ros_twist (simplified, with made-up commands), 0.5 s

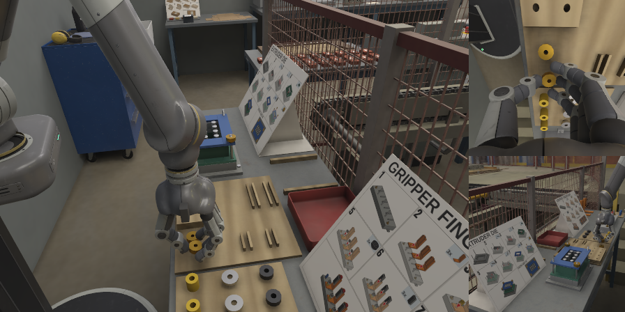R 413 -254 913, 0 0 -100, 97 -26 0, 25, tips 0 -21 175, 30 14 175, 0 27 179, -30 13 176. Base. Camera 340 -745 1427, 29 80 -53, 93 -36 -4

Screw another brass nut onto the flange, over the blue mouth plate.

twist: {linear: {x: 0.039, y: 0.138, z: 0.064}, angular: {x: 0.00, y: -0.01, z: 1.43}}
gripper: {position: 0.010}
thumb: {thumb_x: 0.000, thumb_y: -0.008, thumb_z: 0.004}
index: {index_x: 0.000, index_y: 0.005, index_z: 0.002}
middle: {middle_x: 0.000, middle_y: 0.005, middle_z: 0.003}
ring: {ring_x: 0.000, ring_y: 0.003, ring_z: 0.002}
cmd_vel: {linear: {x: 0.000, y: 0.000}, angular: {z: 0.000}}
